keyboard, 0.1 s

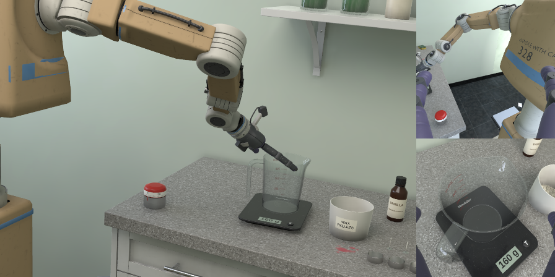R 213 490 1600, 67 62 41, 53 0 -85, 126, tips 0 -83 141, 0 82 142. L -438 131 1745, 57 7 -82, -80 -14 -58, 126, tips 0 75 146, 0 -74 147. Camera 1567, 2 27 96, 100 -7 0

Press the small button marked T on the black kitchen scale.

R> d2 r6 s18 j1
